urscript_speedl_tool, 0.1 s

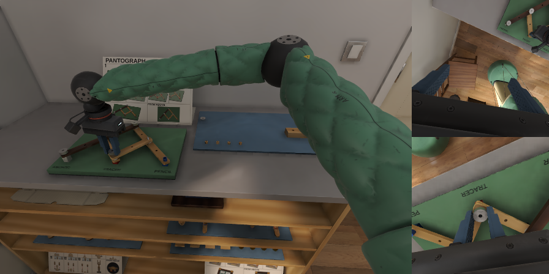R -304 393 493, 0 100 0, -98 0 20, 25. L -587 -20 336, 0 100 0, 99 0 11, 110. Base. Head -6 34. Camera 465, 0 57 82, 100 -1 0

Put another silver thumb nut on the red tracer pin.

speedl(in_tool([-0.003, 0.001, 0.013, 0.00, 0.00, 0.00]), a=5) # right
rq_move(254) # right
speedl(in_tool([0.000, 0.000, 0.000, 0.00, 0.00, 0.00]), a=5) # left
rq_move(0) # left
set_base([0.000, 0.000, 0.00])
set_head([0.00, 0.00])
